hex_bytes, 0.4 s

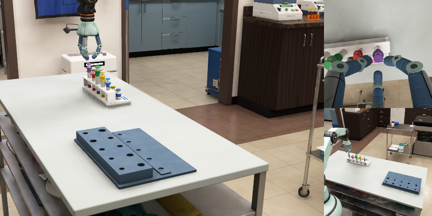R -306 383 1890, 0 100 1, 14 -1 99, 26, tips 0 -21 147, 18 11 147, -18 10 147. Base. Camera 540, 1 31 95, 100 -2 0

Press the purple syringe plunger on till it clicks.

9556455F38008008009378007288008BE864800744873802800800800
